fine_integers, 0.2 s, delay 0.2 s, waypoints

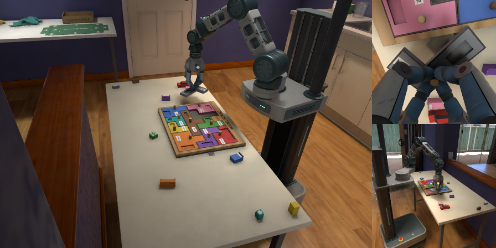R 326 -281 102, 0 0 -100, 39 -92 1, 7, tips 0 -12 156, 13 0 157, 0 14 157, -13 0 157. Base. Camera 992 852 729, -40 -73 -56, -88 47 3
32635,-28072,10159,30727,6288,48,726,0,-1199,15648,1287,0,15722,0,1427,15711,-1321,0,15742,0,0,0

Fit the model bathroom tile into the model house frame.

33738,-24488,10377,27821,14620,17,0,0,790,14413,-1794,0,13480,0,-1648,13529,1764,0,13485,16,0,4
